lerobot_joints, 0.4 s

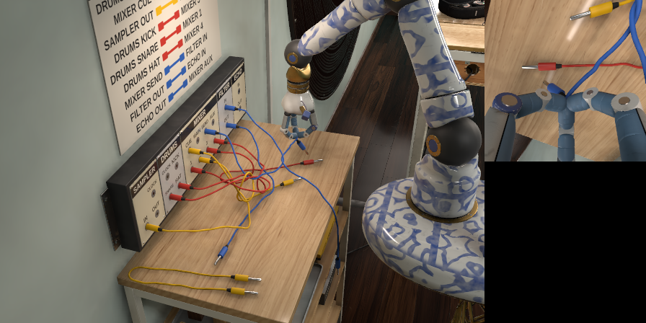R joints 47 31 29 106 -19 48 -10, 467 -182 92, 0 1 -100, 100 1 0, 0, tips 0 -7 134, 8 6 134, -4 4 133. Torso joints 582. Base. Camera 90 1079 896, 33 -76 -56, -93 -37 -5
{"j1.pos": 47.0, "j2.pos": 30.6, "j3.pos": 28.7, "j4.pos": 106.5, "j5.pos": -18.5, "j6.pos": 47.7, "j7.pos": -9.8, "grip.pos": 0, "thumb_x.pos": 0.0, "thumb_y.pos": -6.7, "thumb_z.pos": 134.4, "index_x.pos": 7.8, "index_y.pos": 5.8, "index_z.pos": 134.1, "middle_x.pos": -3.7, "middle_y.pos": 3.8, "middle_z.pos": 133.0, "t1.pos": 581.8, "forward.pos": 0.0, "left.pos": 0.0, "turn_left.pos": 0.0}

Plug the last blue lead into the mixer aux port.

{"j1.pos": 49.3, "j2.pos": 33.5, "j3.pos": 27.5, "j4.pos": 101.4, "j5.pos": -18.9, "j6.pos": 49.7, "j7.pos": -14.1, "grip.pos": 0, "thumb_x.pos": 0.0, "thumb_y.pos": 4.7, "thumb_z.pos": 125.9, "index_x.pos": -7.1, "index_y.pos": -4.3, "index_z.pos": 122.0, "middle_x.pos": 7.2, "middle_y.pos": -4.3, "middle_z.pos": 121.9, "t1.pos": 581.8, "forward.pos": 0.1, "left.pos": 0.0, "turn_left.pos": 0.0}
